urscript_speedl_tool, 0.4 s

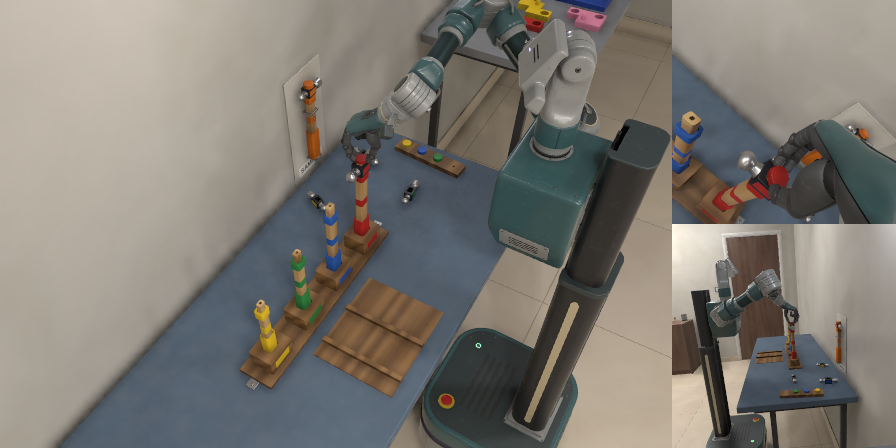R 17 990 1096, -4 100 1, -91 -4 40, 19, tips 14 29 124, 23 63 125, 6 63 126, -10 43 56, -22 42 51. Base. Camera 1304, -3 74 67, 100 4 0

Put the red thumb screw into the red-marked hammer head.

speedl(in_tool([-0.001, -0.005, 0.000, -0.01, -0.06, 1.98]), a=5)
rq_move(243)
set_thumb([0.000, 0.000, 0.000])
set_index([0.000, 0.000, 0.000])
set_middle([0.000, 0.000, 0.000])
set_ring([0.000, 0.000, 0.000])
set_little([0.000, 0.000, 0.000])
set_base([0.000, 0.000, 0.000])
